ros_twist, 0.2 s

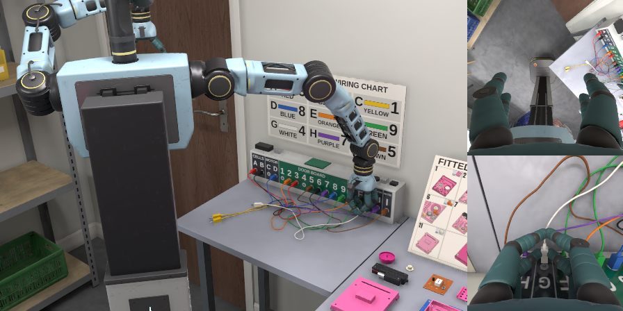R 149 -682 54, -1 0 -100, 71 70 0, 0, tips 18 -3 131, 19 6 132, -19 9 130, -19 -12 131. L 411 -32 530, 0 0 -100, 0 -100 0, 112, tips 19 66 131, 19 -66 131, -19 -66 131, -19 66 131. Base. Camera -1314 -152 936, 91 -8 -40, -11 -99 -5

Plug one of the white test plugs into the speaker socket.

right_twist: {linear: {x: 0.016, y: -0.018, z: 0.007}, angular: {x: 0.00, y: 0.00, z: 0.00}}
right_gripper: {position: 0.001}
right_thumb: {thumb_x: 0.000, thumb_y: 0.000, thumb_z: 0.000}
right_index: {index_x: 0.000, index_y: 0.000, index_z: 0.000}
right_middle: {middle_x: 0.000, middle_y: 0.000, middle_z: 0.000}
right_ring: {ring_x: 0.000, ring_y: 0.000, ring_z: 0.000}
left_twist: {linear: {x: 0.000, y: 0.000, z: 0.000}, angular: {x: 0.00, y: 0.00, z: 0.00}}
left_gripper: {position: 0.112}
left_thumb: {thumb_x: 0.000, thumb_y: 0.000, thumb_z: 0.000}
left_index: {index_x: 0.000, index_y: 0.000, index_z: 0.000}
left_middle: {middle_x: 0.000, middle_y: 0.000, middle_z: 0.000}
left_ring: {ring_x: 0.000, ring_y: 0.000, ring_z: 0.000}
cmd_vel: {linear: {x: 0.000, y: 0.000}, angular: {z: 0.00}}
